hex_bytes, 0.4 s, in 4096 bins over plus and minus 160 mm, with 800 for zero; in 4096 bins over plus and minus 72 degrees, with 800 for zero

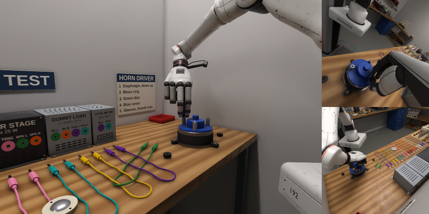R 96 122 726, 0 100 0, -16 0 -99, 21, tips 21 45 177, 34 87 178, 9 87 178, -14 57 93, -30 55 85. Base. Camera 1038, 0 14 99, 100 0 0

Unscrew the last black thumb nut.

800800800800800800FB380D8827D07EE7DA7E78007DD7E28018017CB8127FD7CF800800800
